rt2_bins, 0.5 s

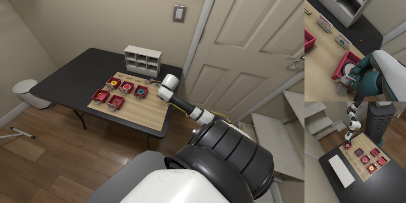R 415 -481 813, 0 0 -100, 65 -76 0, 0, tips 15 40 124, 24 53 125, 6 53 125, -10 42 56, -22 42 51. Base. Head -40 49. Camera 86 -55 1387, 45 -42 -79, -64 -77 5

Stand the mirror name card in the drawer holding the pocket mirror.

0 127 128 120 128 128 128 255 128 128 128 128 128 128 128 128 128 128 128 128 128 128 128 128 128 128 128 128
